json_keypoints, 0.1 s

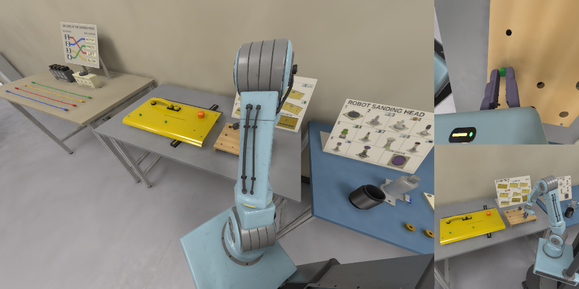R 359 -217 65, 17 29 -94, 85 -52 -1, 12. Head -30 47. Camera 9 145 596, 59 -34 -73, -50 -87 0
{"arm": {"points": [338.2, -251.7, 177.5, 345.2, -208.2, 64.7, 372.3, -224.8, 64.5]}, "head": [-0.523, 0.821]}

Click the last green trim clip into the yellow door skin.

{"arm": {"points": [355.9, -239.1, 197.1, 367.2, -197.8, 84.3, 388.6, -211.7, 84.2]}}
